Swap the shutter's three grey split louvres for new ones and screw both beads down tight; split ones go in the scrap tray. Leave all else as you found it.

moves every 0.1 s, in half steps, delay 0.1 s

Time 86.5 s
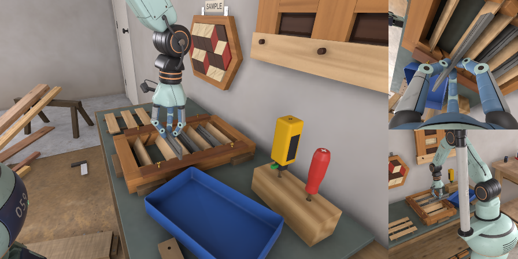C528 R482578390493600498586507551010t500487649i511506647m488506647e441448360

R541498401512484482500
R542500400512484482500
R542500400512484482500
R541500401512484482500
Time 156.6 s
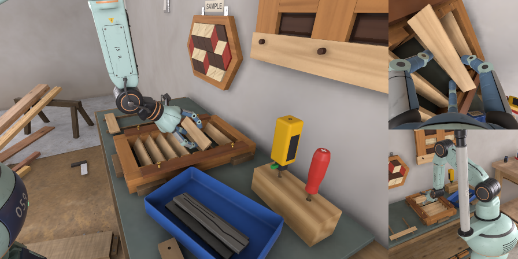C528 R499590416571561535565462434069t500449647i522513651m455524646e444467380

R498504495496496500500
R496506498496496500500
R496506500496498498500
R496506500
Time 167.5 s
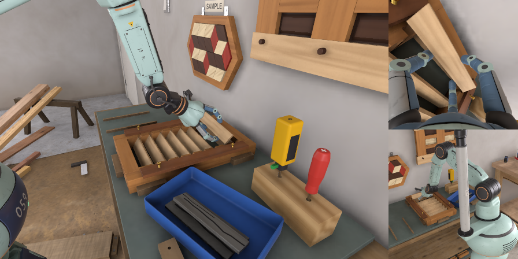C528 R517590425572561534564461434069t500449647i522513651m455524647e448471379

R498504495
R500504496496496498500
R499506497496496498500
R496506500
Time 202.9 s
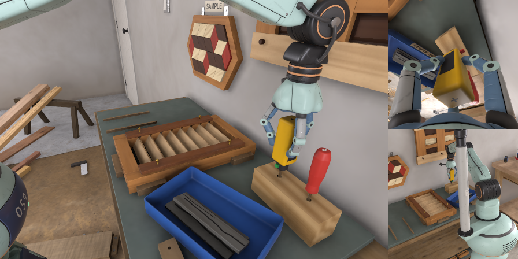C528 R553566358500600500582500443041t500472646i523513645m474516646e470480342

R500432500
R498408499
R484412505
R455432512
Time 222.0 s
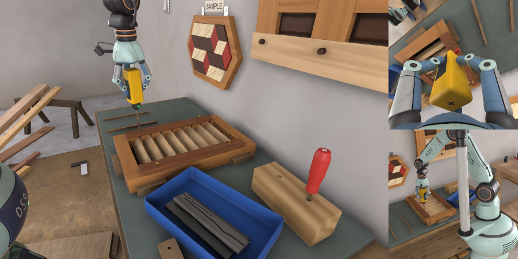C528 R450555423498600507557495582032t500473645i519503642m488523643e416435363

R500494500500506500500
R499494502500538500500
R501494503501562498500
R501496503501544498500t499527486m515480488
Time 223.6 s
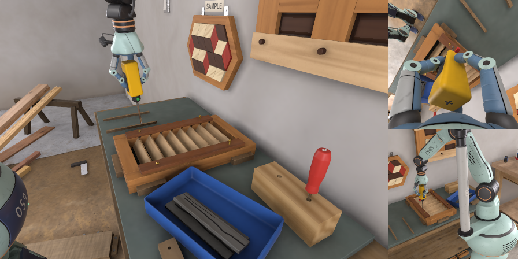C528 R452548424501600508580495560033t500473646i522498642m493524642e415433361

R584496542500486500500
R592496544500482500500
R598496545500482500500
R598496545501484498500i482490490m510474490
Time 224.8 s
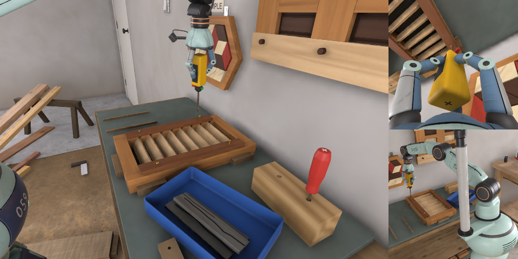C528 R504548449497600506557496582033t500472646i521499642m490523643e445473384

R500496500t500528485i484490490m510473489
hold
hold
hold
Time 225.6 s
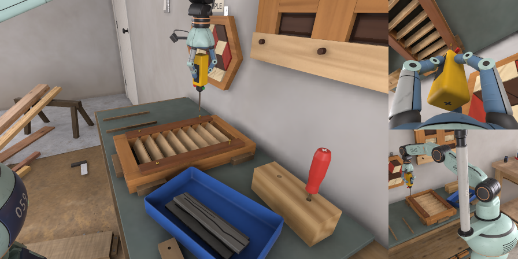C528 R505548450499600503556498583033t500472646i521499642m489522643e445476385

hold
hold
Ri486490492m509473490
hold
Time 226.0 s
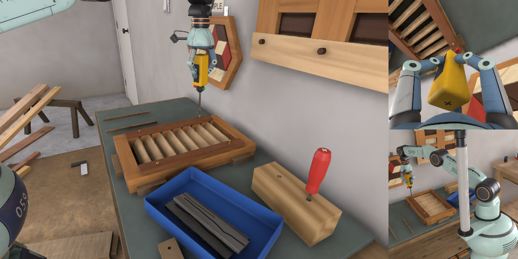C528 R504549450499600498556502583033t500472646i521499642m489522643e446482388

hold
R501504498
R501510498
R501512498
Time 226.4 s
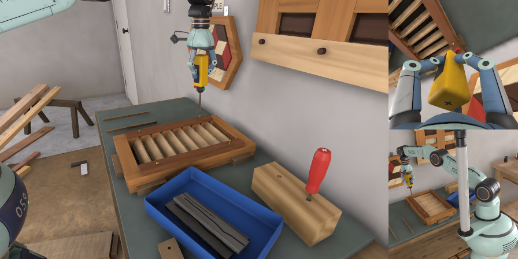C528 R505550450499600498556502583033t500472646i521499642m489522643e446482388

R500512500t499529484i487490492
R500512500
R498512499
R498518499
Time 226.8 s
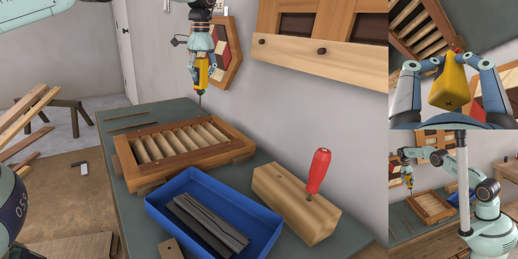C528 R505552450499600498556502583033t500472645i521499642m489522643e446483388

R500524500
R502524501t499529485i488491493m508472490
R502524501t500526488i473498486m516475485
R502526501
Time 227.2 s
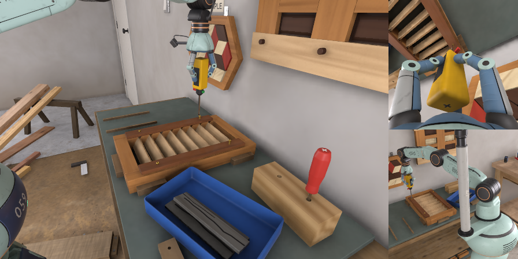C528 R504552450500600499556501583033t500472645i521498641m489522642e446483388

hold
R500524500499500502500
R500524500
R502524501
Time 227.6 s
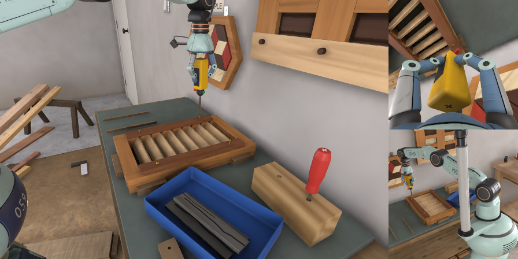C528 R504553450499600498556502583032t500473644i519499641m489523641e446483388

R502526501
R503526499
hold
R502526501
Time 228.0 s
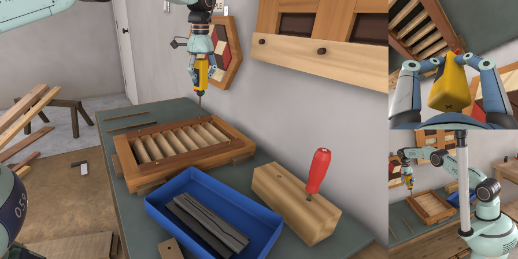C528 R504553450499600498556502583032t500473644i519500641m489523641e446483388

hold
R502526501
R500526500
R500526500
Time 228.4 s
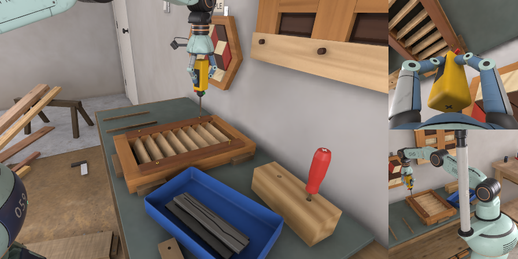C528 R504554450499600499556502583032t500473644i519500641m489523641e446483388

R502526501
hold
hold
hold
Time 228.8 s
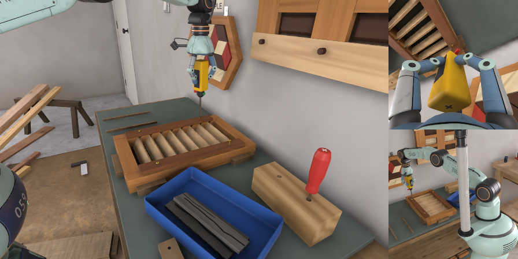C528 R504554450499600499556502583032t500473644i519500641m489523641e446483388

hold
hold
hold
hold
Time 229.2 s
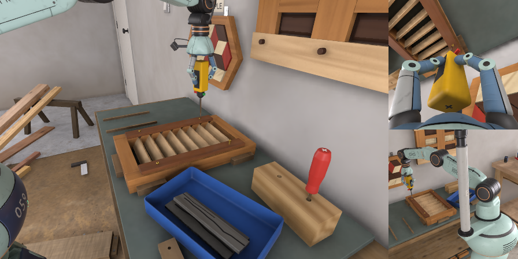C528 R504555450499600499556502583032t500473644i519500641m489523641e446483388

R502520501
hold
hold
hold
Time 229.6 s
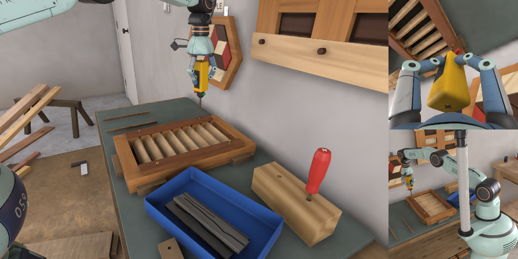C528 R505555450499600498556502583032t500473644i519500641m489523641e446483388

hold
hold
hold
hold
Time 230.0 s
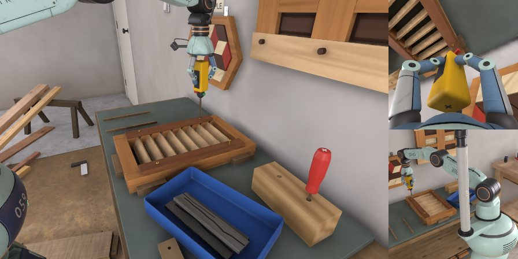C528 R505555450500600498556502583032t500473644i519500641m489523641e446483388

R500522500
hold
hold
hold
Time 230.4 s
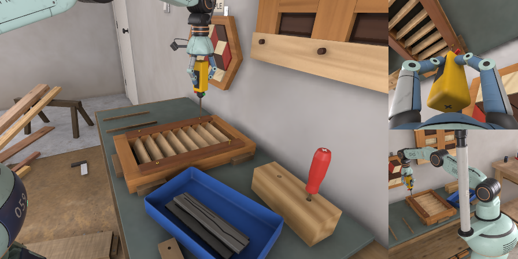C528 R504555450500600499556501583032t500473644i519500641m489523641e446483388

hold
hold
hold
hold
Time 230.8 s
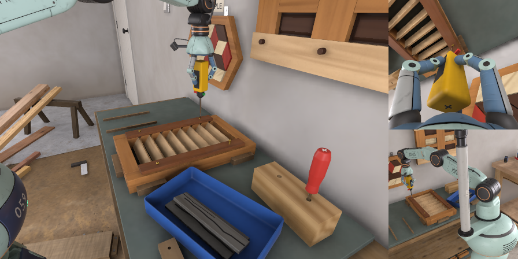C528 R504555450499600498556502583032t500473644i519500641m489523641e446483388

R502524501
hold
hold
hold
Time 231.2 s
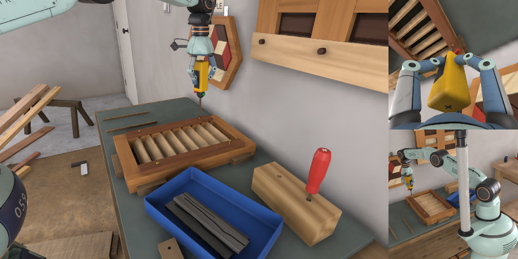C528 R504555450500600499556502583032t500473644i519500641m489523641e446483388

hold
hold
hold
hold
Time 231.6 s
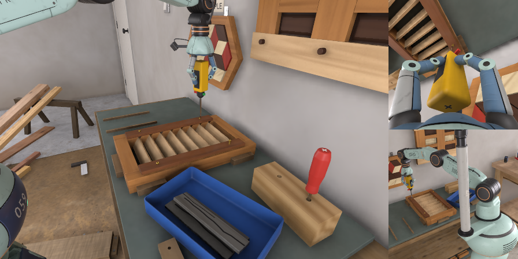C528 R504555450500600499556501583032t500473644i519500641m489523641e446483388

hold
hold
hold
R500506500
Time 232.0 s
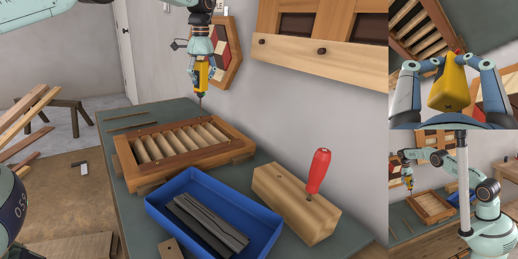C528 R504555450500600498556502583032t500473644i519500641m489523641e446483388

R500490500
R502474501
R500462500
R498474499
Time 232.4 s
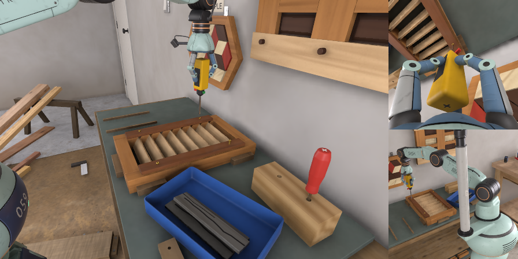C528 R505551450499600498556502583032t500473645i519501641m488523642e446483388

R500490500
hold
hold
hold
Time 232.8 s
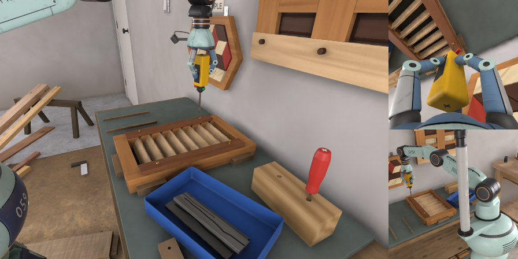C528 R505549450499600498556502583032t500473645i519501641m487523642e446482388

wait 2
Rt500525489i476495487m519474485
R498500499
R497504501497500496500
R495510502497500494500
R497512501498500495500
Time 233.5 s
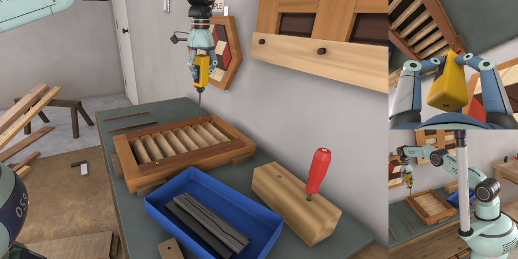C528 R505550450500600498556502583032t500473645i519501641m487523642e446482388

R498512499
R500514500
R500514500
R500512500
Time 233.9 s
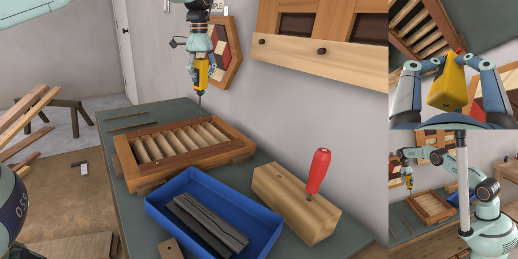C528 R504553450502600497556501583032t500474645i519501641m487523642e445481388

R500510500
R498510499
R498514499m520475484
R500520500
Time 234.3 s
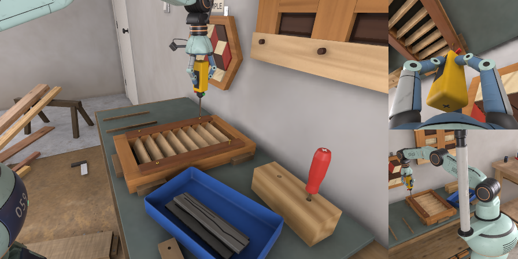C528 R504554450502600497556501583032t500474645i519501641m488523642e445481388

R502520501
R500522500
Ri475496487m517473486
hold
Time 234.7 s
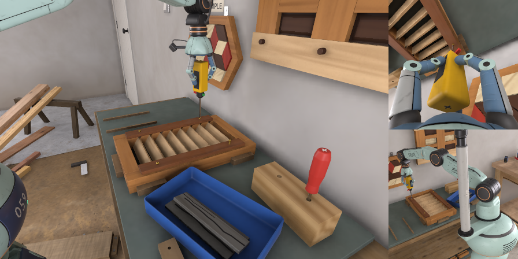C528 R504555450502600497556501583032t500474645i519501641m488524642e445481388

Rt500525488i474499488m512471489
Ri472502488m505470491
Ri472504489m502469492
R503514504
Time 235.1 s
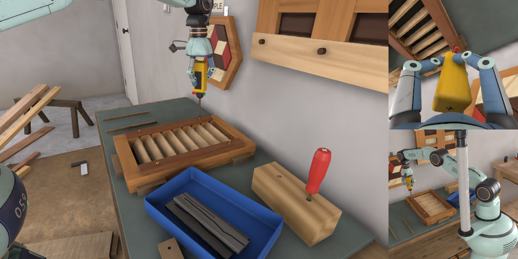C528 R504556450502600497555502584033t500474645i521495640m498526639e445482388

R501508503500498500500i472505489m502467492
R501502503500490500500
R502500501501476498500m502465491
R501498498503464499500
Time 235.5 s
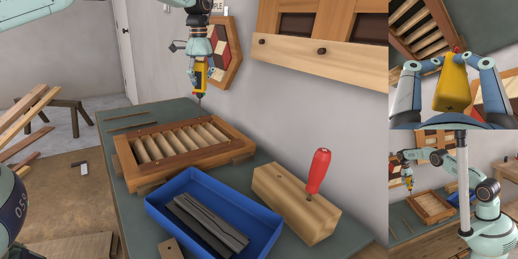C528 R504556450502600496551502586033t500474645i520496640m496526640e445482389

R500498496502454501500m506464488
R500496496499448502500
R498496495499450502500i478501489m514467485
R498496495500452500500i481500491m519469484
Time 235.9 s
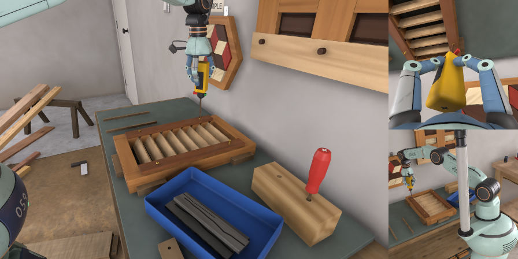C528 R504555450503600498519501598030t500473645i515500640m484522643e444479387

R498496495500454500500i484498492m523472484
R498494495499460502500
R499496497499478502500
R499496497497492501500i485496491m526474482
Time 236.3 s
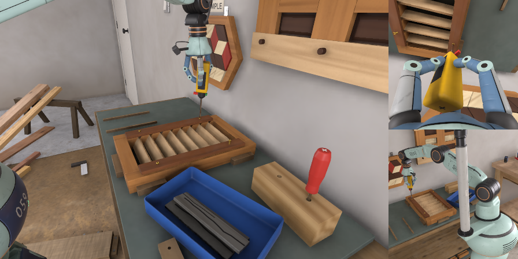C528 R504555449503600500485500599029t500474645i512502641m480521644e444476386

hold
Ri487494492m528476482
R499496497497504501500
R498496499498532499500i488494492m530477481
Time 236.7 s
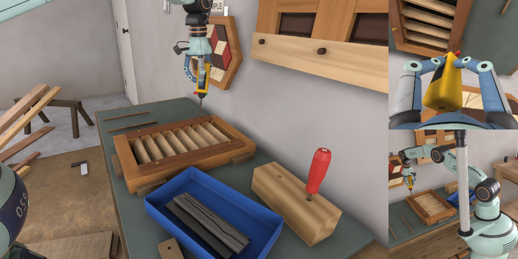C528 R504555449503600500482501598029t500474645i512503641m479521644e444476386

R498496504498556499500m531476480
R498496504498542499500
Rt499524488i483496491m524473482
hold
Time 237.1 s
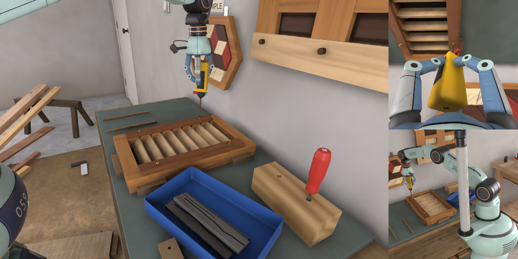C528 R504555450503600499509501600030t500474645i516500641m487525642e444477387

Rt499525487m520472483
hold
R498492499
R498484499
R500472500
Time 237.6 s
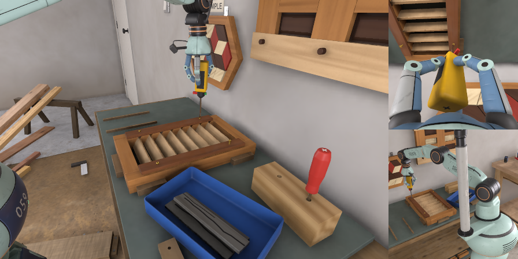C528 R504554450503600498510501600030t500474645i516500641m488525642e444477387

R502468496
R510478478500496500500
R520492456499494502500
R530496434499490502500
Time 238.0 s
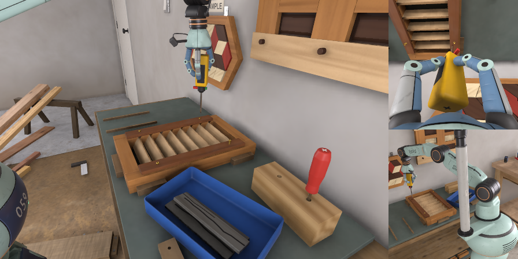C528 R505549448503600498509501600030t500474645i516500641m488525642e444474385

R536494422500486500500
R539494412500484500500
R540494410500486500500
R539494412500486500500
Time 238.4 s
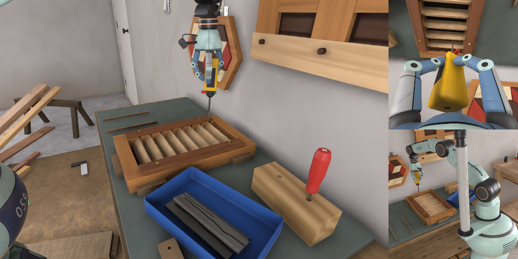C528 R513549432503600499499501600030t500474645i516500641m488525642e447467376

R539494412500484500500
R539494412500484500500t499525487i483497491
R537496416500486500500t499525487i483497492m521472482
R531502432498490499500t499525487
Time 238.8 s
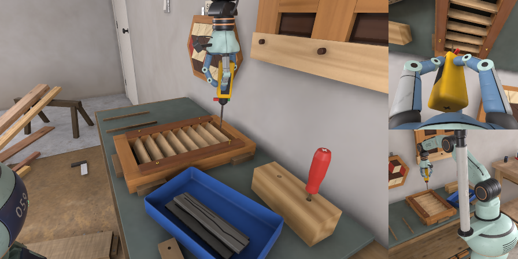C528 R522548412503600499487501599030t500474645i516500641m488525642e450461366

R521508454498492499500t499525487
R511508476t499525487
Rt499525487i484497492
Rt499525487
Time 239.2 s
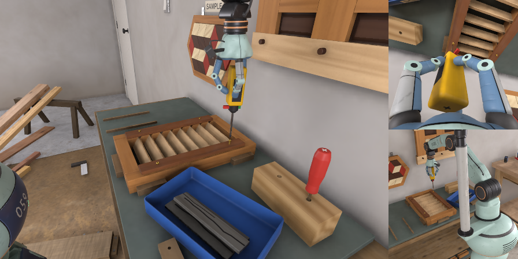C528 R527549402503600499481501598030t500474645i516500641m488525642e452461361

Rt499525487
Rt499525487
Rt499525487i484497493
Rt499525487
Rt498525487m521471481
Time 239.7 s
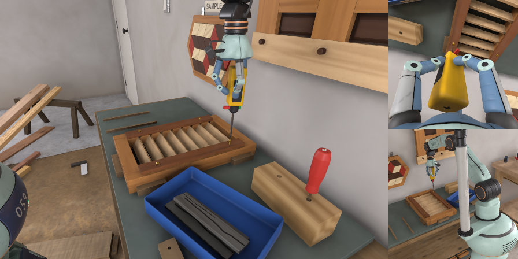C528 R527549402503600499481501598030t500474645i516500641m488525642e452461362

Rt498525487
R496504500504500497500t498525487
R494512499505500496500t498525487i485497493
R495512497t498525487
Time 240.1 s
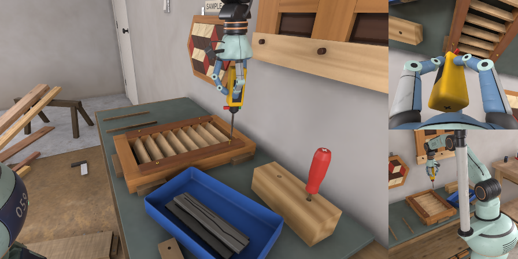C528 R527550402504600500481501598030t500474645i517500641m488525642e452460361

R498510499t498525487m522471481
R502512501t498525487
R500514500t498525487
R498518499t498525487
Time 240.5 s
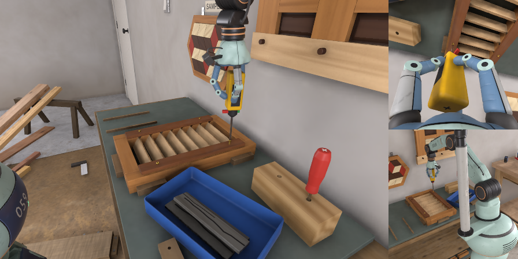C528 R526553402505600501481500598030t500474645i517499641m488525642e452460361

R500522500t498525487i485498494
R502522501t498524487i485499494m519471482
R502522501t500524488i477498488m515472487
R502524501
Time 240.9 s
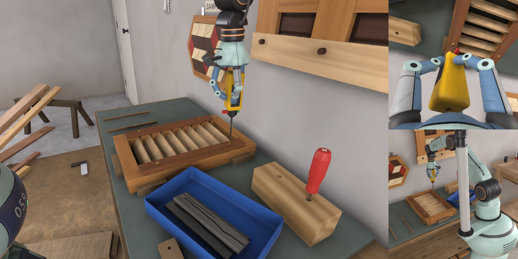C528 R526553401505600501481500598031t500474645i518498641m491525641e452460361

hold
R502524501
hold
R502524501
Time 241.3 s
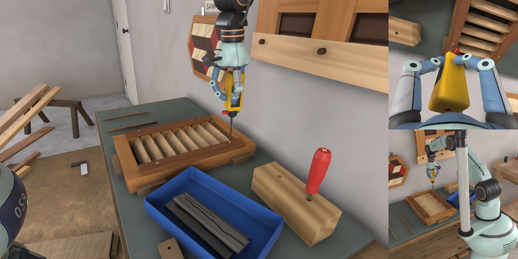C528 R526554401505600501481500598031t500474645i517498640m490525641e452460361

hold
R499524502
R499524502
R502524501
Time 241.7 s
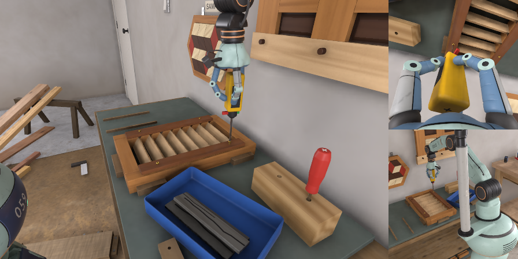C528 R526554401505600501481500598031t500474645i517498640m490525641e452460361

R502526501
hold
R500526500
hold
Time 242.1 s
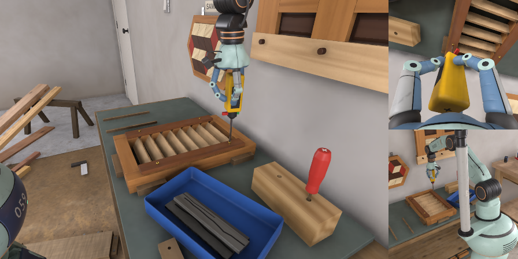C528 R526555401506600501481500598031t500474645i517498640m490525641e452460362

R502526501
hold
hold
hold
